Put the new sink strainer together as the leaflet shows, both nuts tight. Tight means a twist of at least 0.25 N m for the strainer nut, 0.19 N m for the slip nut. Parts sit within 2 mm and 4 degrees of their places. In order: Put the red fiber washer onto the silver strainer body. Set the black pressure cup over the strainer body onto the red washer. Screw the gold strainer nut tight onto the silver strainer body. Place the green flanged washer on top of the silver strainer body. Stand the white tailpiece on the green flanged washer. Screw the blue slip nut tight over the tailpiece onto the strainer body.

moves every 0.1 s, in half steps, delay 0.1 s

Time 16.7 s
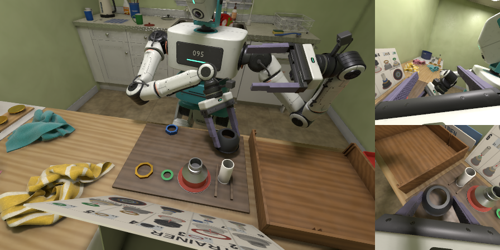C541 R541617360533581452418500443092e451594405 L546549370400507506503457590128e629612396

R452434446
R445444439498506500500
R442454435498506500500e480476499
R440466432500506500500
R438478430500506500500
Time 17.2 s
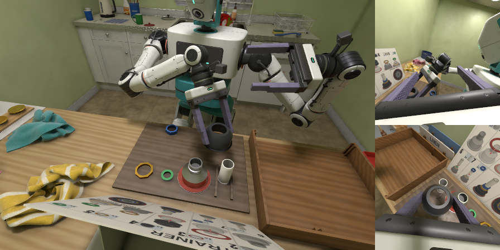C541 R527600346531581450415500447092e446584403 L546549370400507506503457590128e629612396

R438492430498506500500
R440510436
R459526455498504500500
R481532478
R493524493500502500500
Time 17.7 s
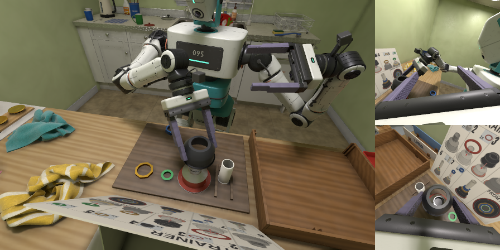C541 R511600329529581449413500451092e441581404 L546549370400507506503457590128e629612396

R497510496
R500504498
hold
R500500502
hold
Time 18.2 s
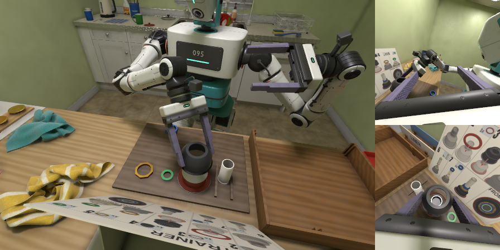C541 R510603327528581449412500452092e440583405 L546549370400507506503457590128e629612396

hold
hold
R500522500
R500544500
R500552500
